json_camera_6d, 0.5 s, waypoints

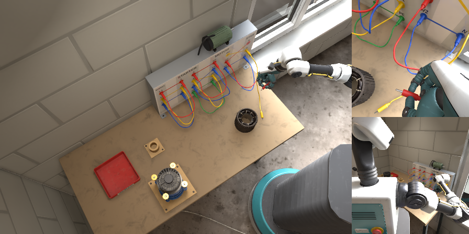R 437 -142 1424, 4 84 55, -56 -43 70, 1, tips 17 35 106, 19 56 108, 7 45 62, -11 43 56, -22 42 51. Base. Camera 1418, -5 -39 -92
{"arm": {"position": [0.437, -0.142, 1.424], "rotation": [-0.826, 0.335, -0.453, -0.563, -0.433, 0.704], "gripper": 0.001, "thumb": [0.017, 0.035, 0.106], "index": [0.019, 0.056, 0.108], "middle": [0.007, 0.045, 0.062], "ring": [-0.011, 0.043, 0.056], "little": [-0.022, 0.042, 0.051]}, "base": [0.000, 0.000, 0.000]}

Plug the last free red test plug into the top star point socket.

{"arm": {"position": [0.424, -0.185, 1.404], "rotation": [-0.972, -0.113, -0.208, -0.098, -0.609, 0.787], "gripper": 0.000, "thumb": [0.018, 0.039, 0.104], "index": [0.020, 0.051, 0.105], "middle": [0.007, 0.045, 0.062], "ring": [-0.011, 0.043, 0.056], "little": [-0.022, 0.041, 0.051]}, "base": [0.000, 0.000, 0.000]}
